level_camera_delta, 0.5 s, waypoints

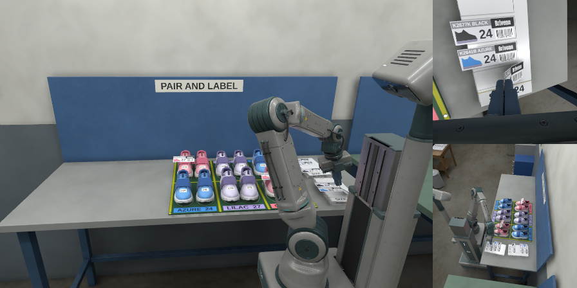R 491 509 972, 32 95 7, 95 -32 -1, 0. Base. Camera 585, 0 34 94, 100 -1 0

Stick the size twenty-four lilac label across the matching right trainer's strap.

R476395513512500490500 B500500500
